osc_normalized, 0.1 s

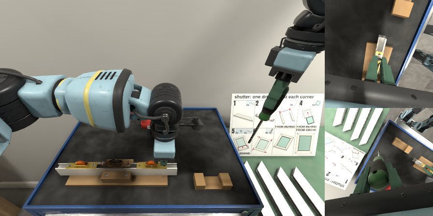R 408 -265 281, -1 -1 -100, -69 73 0, 33. L 370 -3 91, 2 1 -100, -100 2 -2, 7. Base. Head 0 38. Camera 120 0 481, 79 0 -61, 0 -100 0

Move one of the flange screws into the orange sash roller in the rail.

[0.000, 0.000, 0.000, 0.000, 0.000, 0.000, 0.97, 0.000, -0.001, -0.017, 0.000, 0.000, 0.000, 1.00, 0.000, 0.000, 0.000, 0.000, 0.000]
